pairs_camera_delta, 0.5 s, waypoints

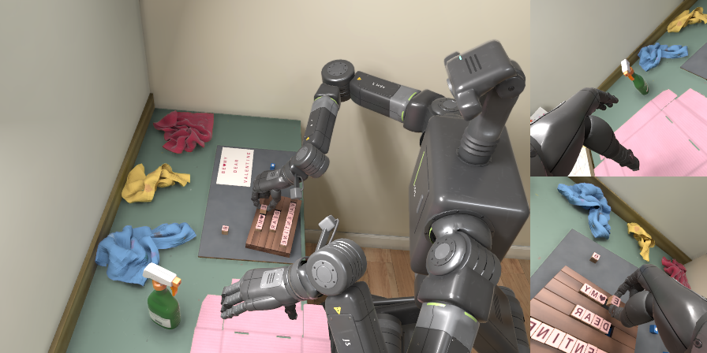R -2 86 1270, -8 71 70, -97 -21 10, 4, tips 15 34 124, 16 61 125, 7 45 62, -10 43 56, -22 42 51. L -7 240 812, -8 71 70, 97 21 -10, 96, tips 15 12 123, 21 -106 124, 4 -106 125, -13 -107 122, -28 -104 102. Base. Camera 1014, 8 -71 -70

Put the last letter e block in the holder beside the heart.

R: position x=-1 y=+9 z=+9 rotation rx=+0.1 ry=-0.5 rz=+0.5 grip=-4 thumb thumb_x=+1 thumb_y=+13 thumb_z=-4 index index_x=+2 index_y=-12 index_z=-4 middle middle_x=+0 middle_y=+0 middle_z=+0 ring ring_x=+0 ring_y=+0 ring_z=+0 little little_x=+1 little_y=+0 little_z=+1 | L: position x=+0 y=+0 z=+0 rotation rx=-0.1 ry=+0.0 rz=+0.0 | base forward=+0 left=+0 turn_left=+0.0
